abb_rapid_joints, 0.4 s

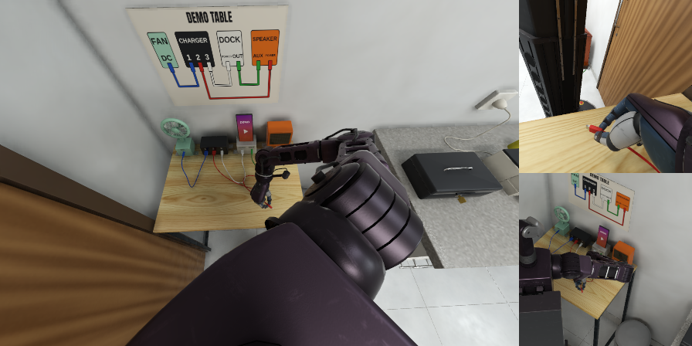R joints 16 59 -53 100 -90 71 114, 248 -225 909, -35 -15 -92, -12 99 -11, 0, tips 14 31 104, 14 47 105, 6 37 54, -8 36 48, -18 34 44. Torso joints 857. Base. Head -42 60. Camera 99 -48 1561, 37 -33 -87, -67 -74 0
MoveAbsJ [16.0,59.1,-53.3,100.3,-90.1,70.7,114.1], vmax, fine, tool0;
g_MoveTo 0.0;
Set_thumb [13.7,31.0,104.2];
Set_index [13.7,46.8,104.6];
Set_middle [5.7,37.5,53.6];
Set_ring [-8.2,35.8,48.1];
Set_little [-17.8,34.4,43.9];
Set_torso [856.9];
Set_base [0.0,0.0,0.0];
Set_head [-42.5,60.3];

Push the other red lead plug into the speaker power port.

MoveAbsJ [5.2,61.4,-41.0,108.5,-100.1,73.3,110.2], vmax, fine, tool0;
Set_thumb [14.4,36.3,102.7];
Set_index [14.6,41.1,102.7];
Set_middle [5.7,37.5,53.7];
Set_ring [-8.3,36.0,47.1];
Set_little [-17.5,34.4,44.0];
Set_torso [855.4];
Set_base [0.1,0.2,0.0];
Set_head [-42.3,60.2];
